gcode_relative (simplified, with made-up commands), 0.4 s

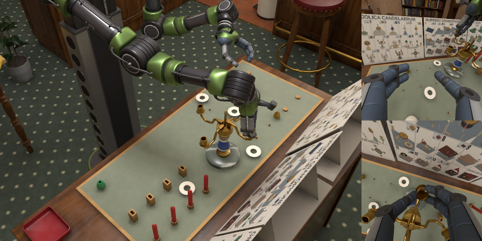R 768 -22 236, 19 4 -98, 40 -92 4, 11, tips 0 -16 145, 12 14 145, -12 12 145. L 520 252 236, 88 -23 -42, -25 -97 0, 50, tips 0 34 146, 12 -33 146, -12 -34 147. Base. Camera 1182 -725 1112, -50 48 -72, 72 70 -4

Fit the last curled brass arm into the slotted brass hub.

T1 G91 G1 X0.0 Y-0.6 Z-4.9 A0.0 B0.0 C0.0 S0.0
T2 G91 G1 X0.0 Y0.0 Z0.0 A0.0 B0.0 C0.0 S50.6
